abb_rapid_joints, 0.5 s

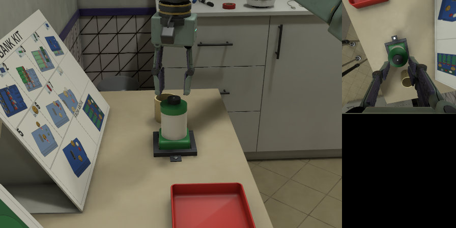R joints 59 110 -79 114 112 -91 158, 657 15 144, 2 0 -100, 98 -18 2, 45. Torso joints 617. Camera 658 812 474, 0 -89 -45, -100 0 -1
MoveAbsJ [58.8,110.2,-78.9,113.6,111.9,-90.9,157.6], vmax, fine, tool0;
g_MoveTo 45.5;
Set_torso [617.2];

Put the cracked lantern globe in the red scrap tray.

MoveAbsJ [63.2,107.0,-75.5,116.1,106.4,-93.2,134.4], vmax, fine, tool0;
g_MoveTo 51.4;
